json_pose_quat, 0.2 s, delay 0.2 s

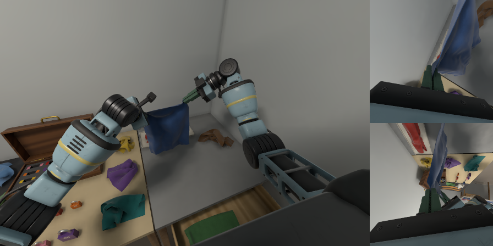R 610 -193 1171, 26 75 -61, -93 3 -37, 3. L 610 -3 1128, 76 -24 -61, -65 -25 -71, 2. Base. Head -17 37. Camera 91 -26 1457, 76 -24 -60, -30 -96 0
{"right": {"position": [0.610, -0.193, 1.171], "rotation": [0.412, -0.678, 0.587, 0.162], "gripper": 0.003}, "left": {"position": [0.610, -0.003, 1.128], "rotation": [0.174, -0.677, 0.587, -0.408], "gripper": 0.002}, "base": [0.000, 0.000, 0.000], "head": [-0.300, 0.650]}

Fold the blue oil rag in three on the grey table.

{"right": {"position": [0.621, -0.196, 1.159], "rotation": [0.408, -0.727, 0.538, 0.127]}, "left": {"position": [0.614, 0.004, 1.148], "rotation": [0.200, -0.638, 0.656, -0.349], "gripper": 0.003}}
